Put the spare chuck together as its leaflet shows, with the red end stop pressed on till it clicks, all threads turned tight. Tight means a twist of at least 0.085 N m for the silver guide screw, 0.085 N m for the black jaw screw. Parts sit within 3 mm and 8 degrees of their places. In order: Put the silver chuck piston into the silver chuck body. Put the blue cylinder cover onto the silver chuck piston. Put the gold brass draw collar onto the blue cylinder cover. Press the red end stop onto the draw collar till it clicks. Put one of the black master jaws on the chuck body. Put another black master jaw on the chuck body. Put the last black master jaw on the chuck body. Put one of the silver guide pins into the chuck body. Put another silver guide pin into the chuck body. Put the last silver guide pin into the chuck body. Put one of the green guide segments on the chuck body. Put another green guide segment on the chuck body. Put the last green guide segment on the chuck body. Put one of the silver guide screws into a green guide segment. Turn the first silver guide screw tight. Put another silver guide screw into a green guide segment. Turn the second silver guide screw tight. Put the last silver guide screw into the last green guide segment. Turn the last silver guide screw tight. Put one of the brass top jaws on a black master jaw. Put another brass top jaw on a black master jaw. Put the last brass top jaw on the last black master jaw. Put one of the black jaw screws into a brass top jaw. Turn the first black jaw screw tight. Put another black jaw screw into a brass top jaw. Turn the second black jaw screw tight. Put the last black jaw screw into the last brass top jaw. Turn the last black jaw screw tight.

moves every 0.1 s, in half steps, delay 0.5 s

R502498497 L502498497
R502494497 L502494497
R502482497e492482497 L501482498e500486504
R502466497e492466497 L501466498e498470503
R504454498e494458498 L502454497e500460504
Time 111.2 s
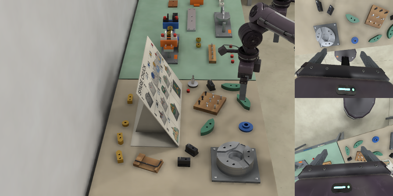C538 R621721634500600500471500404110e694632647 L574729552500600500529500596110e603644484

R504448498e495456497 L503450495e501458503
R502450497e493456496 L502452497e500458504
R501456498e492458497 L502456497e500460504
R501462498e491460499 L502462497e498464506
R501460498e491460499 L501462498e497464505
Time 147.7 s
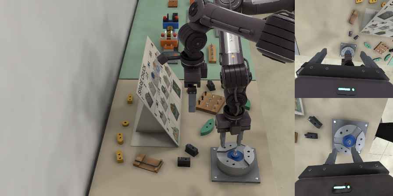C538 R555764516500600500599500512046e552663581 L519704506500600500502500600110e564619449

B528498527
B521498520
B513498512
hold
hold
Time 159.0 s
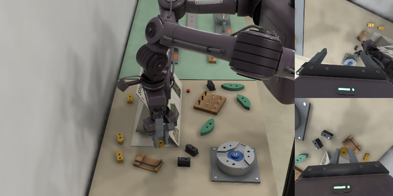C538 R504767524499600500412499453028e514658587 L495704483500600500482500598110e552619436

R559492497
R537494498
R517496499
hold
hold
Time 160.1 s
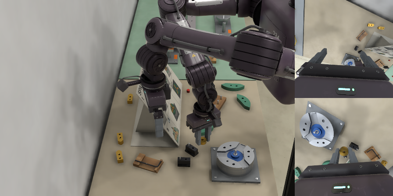C538 R535763522500600500412500453028e514660584 L495704483500600500482500598110e552619436

hold
R502498501 B499500500
B491502500
B477506499
B462509498
B453511498
B451512498
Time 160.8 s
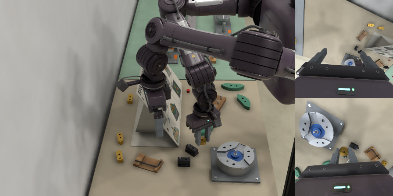C538 R535763522500600500412500453028e514660584 L495704483500600500482500598110e552619436

B456511498
B467508499
B484504500
hold
hold
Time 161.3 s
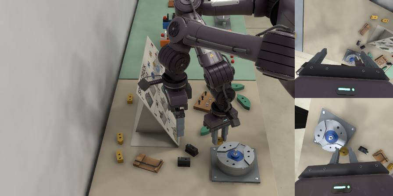C538 R557763522499600500411499454028e535660583 L517703483500600500483500599110e573619434

hold
hold
hold
hold
hold
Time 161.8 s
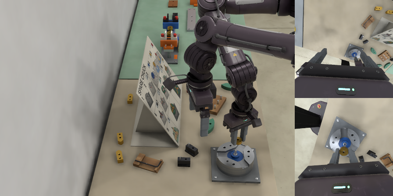C538 R564764521500600500411500454028e545660583 L524705482500600500483500599110e581619435

hold
hold
hold
R504506500
R506514502
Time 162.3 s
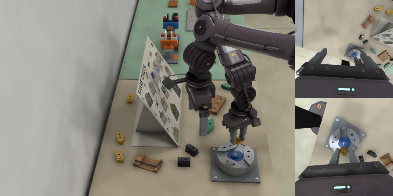C538 R566763521499600500411499454028e544660583 L526704482500600500483500599110e581619434

R503522502
R500526500
R498524499
R502518501
hold
